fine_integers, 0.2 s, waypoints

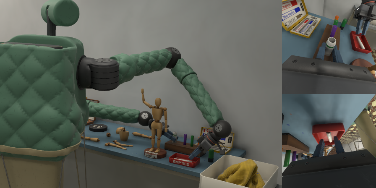R 333 -649 46, 7 65 -75, -100 9 -2, 32. L 547 -535 64, -23 -88 -41, -97 25 0, 23. Base. Camera -1553 -741 691, 97 19 -18, 20 -98 5
33311,-64853,4588,-17165,18560,6204,3192,54703,-53466,6402,12833,-16570,8275,2269,0,0,0

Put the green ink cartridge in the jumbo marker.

33970,-64763,9414,-18821,18276,5448,3192,54753,-53395,6392,12836,-16560,8287,0,-4,-1,-6
